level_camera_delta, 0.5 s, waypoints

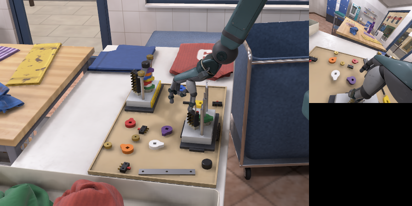R 52 657 1080, -18 97 -15, -75 -4 67, 40, tips 15 9 125, 15 84 125, 6 44 74. Base. Camera 805, -3 52 86, 100 5 0

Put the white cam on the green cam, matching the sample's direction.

R417575460542426478501t500500500i500500500m500500500 B500500500
